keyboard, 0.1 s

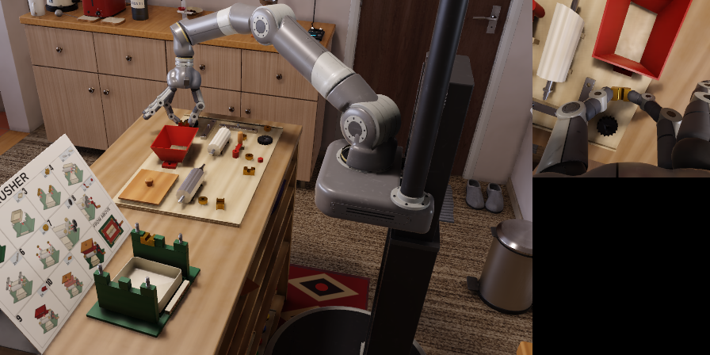R -250 797 1626, -2 96 -27, -99 -6 -15, 24, tips 0 -26 179, 30 122 159, 0 21 176, -30 126 156. Base. Camera 877, 2 53 85, 100 -4 0

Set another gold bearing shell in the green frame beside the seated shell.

> d5 r18 s5 x15
